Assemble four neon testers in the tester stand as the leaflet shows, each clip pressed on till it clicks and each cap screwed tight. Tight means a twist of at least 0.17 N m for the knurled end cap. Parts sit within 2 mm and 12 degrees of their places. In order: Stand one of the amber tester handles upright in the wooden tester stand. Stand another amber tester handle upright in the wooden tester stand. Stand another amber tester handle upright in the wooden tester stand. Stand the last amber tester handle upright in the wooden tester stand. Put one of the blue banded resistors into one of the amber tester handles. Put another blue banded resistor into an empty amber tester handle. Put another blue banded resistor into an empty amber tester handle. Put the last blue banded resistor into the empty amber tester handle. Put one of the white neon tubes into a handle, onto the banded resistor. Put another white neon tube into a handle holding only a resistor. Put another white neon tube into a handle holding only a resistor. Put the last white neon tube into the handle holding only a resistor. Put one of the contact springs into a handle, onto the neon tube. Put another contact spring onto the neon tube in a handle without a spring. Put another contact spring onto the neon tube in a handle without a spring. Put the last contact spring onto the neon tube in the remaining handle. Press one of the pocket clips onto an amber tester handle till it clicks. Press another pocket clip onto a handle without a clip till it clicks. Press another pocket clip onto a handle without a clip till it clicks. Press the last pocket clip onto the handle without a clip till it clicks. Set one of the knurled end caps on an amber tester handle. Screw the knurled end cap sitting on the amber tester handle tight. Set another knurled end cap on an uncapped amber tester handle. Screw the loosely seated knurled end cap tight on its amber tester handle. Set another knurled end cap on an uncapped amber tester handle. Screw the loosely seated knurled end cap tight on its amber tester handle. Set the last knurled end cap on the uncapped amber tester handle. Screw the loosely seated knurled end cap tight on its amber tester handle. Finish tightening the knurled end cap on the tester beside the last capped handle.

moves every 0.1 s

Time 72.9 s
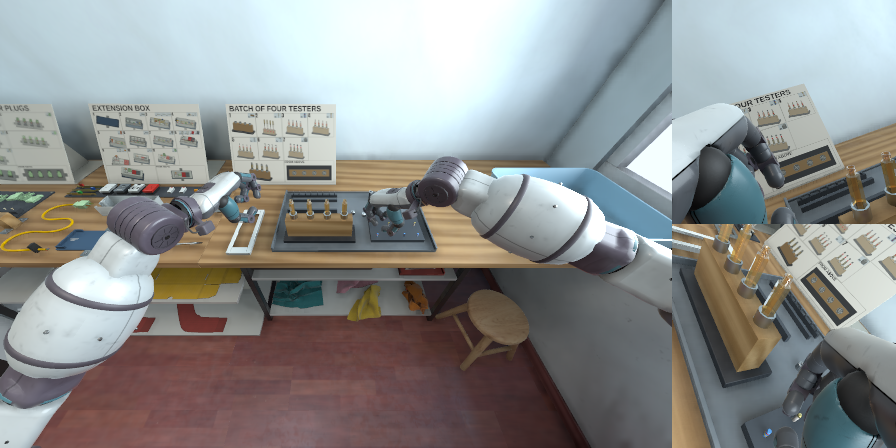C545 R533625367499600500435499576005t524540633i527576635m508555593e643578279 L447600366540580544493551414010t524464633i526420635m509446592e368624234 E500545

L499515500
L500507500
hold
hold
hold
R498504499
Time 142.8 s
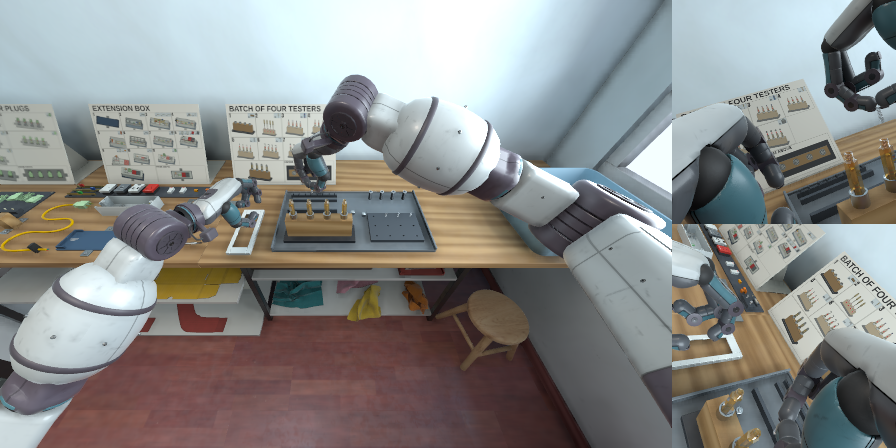C545 R481591372500600500435500576000t524548634i528567636m509555584e604567316 L446603365540580545493551414010t524464633i526420635m509446592e368625232 E500545

R462503494
R473504495
R485508497
R494509499
R499508500e501502499
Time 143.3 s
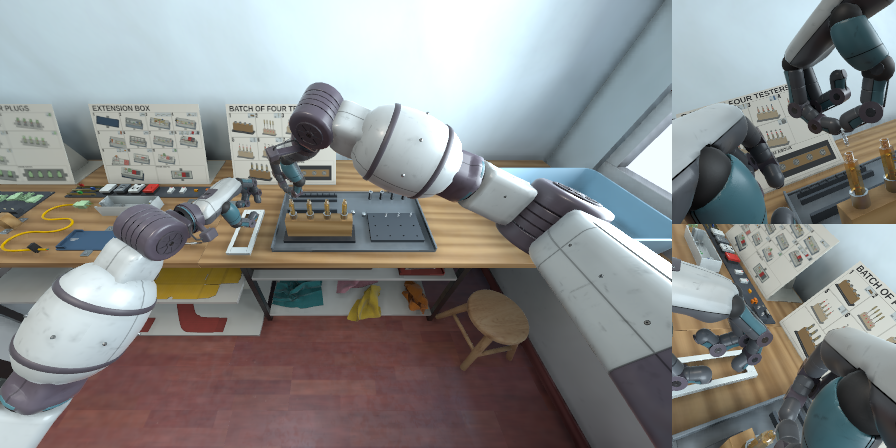C545 R468593370500600500435500576000t524548634i528566636m509555584e593569319 L446603365540580545493551414010t524464633i526420635m509446592e368625232 E500545

hold
hold
hold
R500501500
R500504500
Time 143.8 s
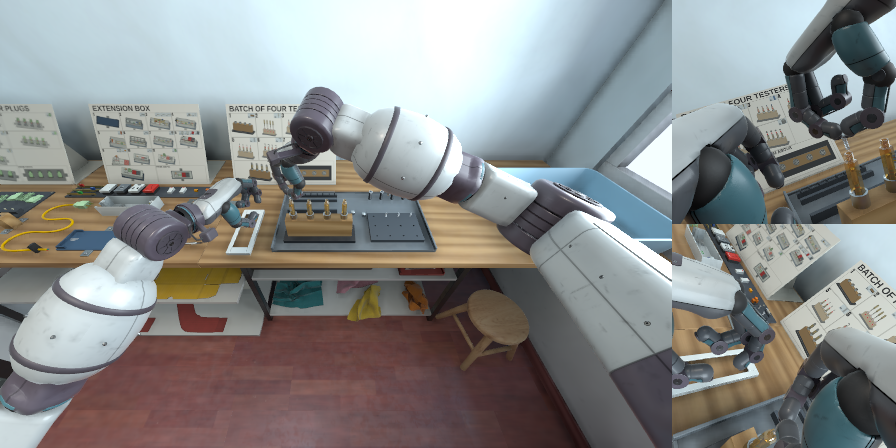C545 R468595370499600500435500576000t524548634i528566636m509555584e594569319 L446603365540580545493551414010t524464633i526420635m509446592e368625231 E500545

R500506501
R500506501
R500505500
R500505500
R500503500
